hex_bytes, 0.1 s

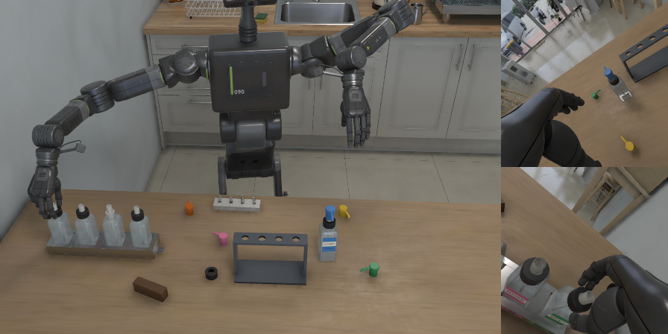R -615 990 1206, 0 100 1, -9 1 -100, 41, tips 15 19 125, 23 75 126, 6 75 125, -10 40 65, -21 39 59. L 280 827 1346, 0 100 0, -7 0 100, 96, tips 15 12 123, 21 -106 124, 4 -106 125, -13 -107 122, -28 -104 102. Base. Camera 2014, -1 57 82, 100 2 0

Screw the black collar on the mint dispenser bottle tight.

7FE8048057FD7FB78F922800800800800800800800800800800800800800800800800800800800800800000800800800800800800800800800800800800800800800800800800
